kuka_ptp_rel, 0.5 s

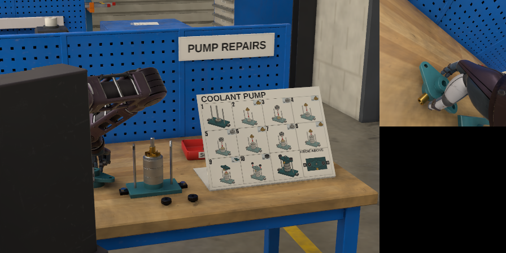R joints 41 88 -76 103 33 -50 96, 383 -502 35, 0 0 -100, 65 -76 0, 69, tips 13 -2 104, 20 80 105, 5 81 105, -8 34 56, -18 33 50. Torso joints 677. Base. Camera -1015 493 712, 67 -68 -30, -71 -70 0

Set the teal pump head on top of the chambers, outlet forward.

PTP_REL {A1 -0.55, A2 -0.97, A3 -0.34, A4 -1.06, A5 -0.96, A6 0.54, A7 0.82}
GRIP(40.9)
SET_thumb({thumb_x 0.2, thumb_y 7.7, thumb_z 0.1})
SET_index({index_x -0.1, index_y -3.9, index_z 0.1})
SET_middle({middle_x -0.1, middle_y -8.0, middle_z 0.0})
